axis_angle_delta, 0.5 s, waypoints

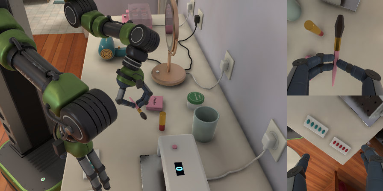R 676 -197 125, 0 0 -100, 100 0 0, 126, tips 0 -75 146, 12 74 147, -12 74 147. L 576 113 62, 26 -4 -96, -46 -88 -9, 4, tips 0 11 129, 12 -10 130, -12 -10 130. Camera 1036 -391 663, -50 59 -63, 76 65 0

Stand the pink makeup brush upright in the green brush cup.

right position: 0.0 0.0 0.0
left position: 11.5 3.1 10.7; rotation: -0.18 -0.91 0.37 37.5; gripper: 0.0; thumb: 0.0 -0.3 -0.1; index: 0.0 0.3 -0.1; middle: 0.0 0.2 -0.1
